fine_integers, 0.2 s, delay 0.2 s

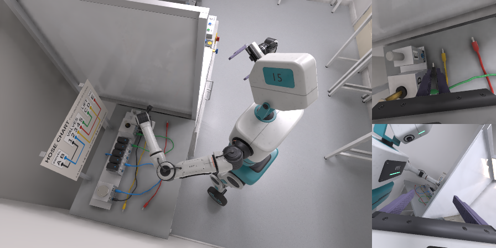R 341 -171 353, 11 99 -7, 92 -8 39, 128. L 594 368 42, 31 -8 -95, -83 -50 -23, 17. Base. Camera 8 609 1243, 30 -33 -89, -72 -69 1
34072,-17134,35348,-11378,-15228,-15319,12800,59397,36790,4223,-26056,15185,-4717,1733,0,0,0

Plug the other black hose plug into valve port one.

34070,-17139,35342,-11376,-15228,-15320,12800,59848,36967,2214,-26049,15178,-4738,1733,-3,-1,2
